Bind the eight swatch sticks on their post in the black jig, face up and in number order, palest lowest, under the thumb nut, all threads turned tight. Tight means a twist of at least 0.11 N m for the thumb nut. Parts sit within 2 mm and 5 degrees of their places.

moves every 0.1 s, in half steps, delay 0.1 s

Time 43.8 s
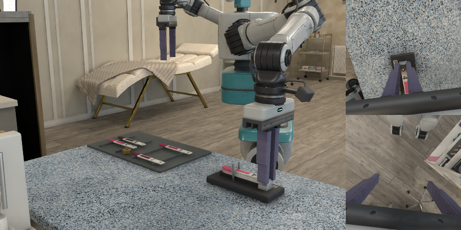C513 R498538672500600500473500404128e528483740 L551584456500600500429500429016e587497518

hold
L500500500500500500510
L500500500500500500507
hold
hold
L500492500
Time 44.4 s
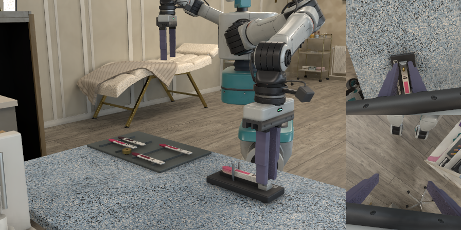C513 R498538672500600500473500404128e528483740 L551584456500600500429500429026e587497518

L500480500
L500472500e506494504
L500466500
L487466511
L468468532
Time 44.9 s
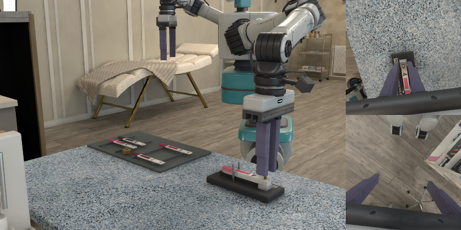C513 R498538672500600500473500404128e528483740 L551578456500600500429500429023e588495519

L444478556
L425492573
L416502582e494480506
L414506586e488486501
L412506586e478488496
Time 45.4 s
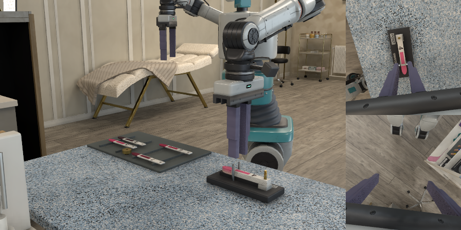C513 R498538672500600500473500404128e528483740 L535574471500600500429500429023e587488522

L412506586e469490492
L414506584e463492489
L414508584e455498487
L412508586e449504484
L412506586e443510482
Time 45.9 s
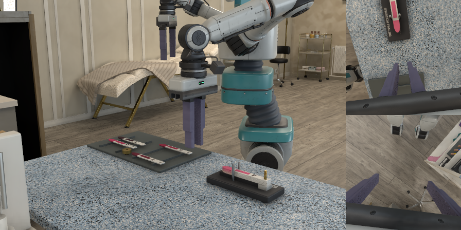C513 R498538672500600500473500404128e528483740 L511576494500600500429500429023e578485519

L414504584e437516481
L414506584e431524483
L414508584e427536483
L412510584500502502500
L418516578
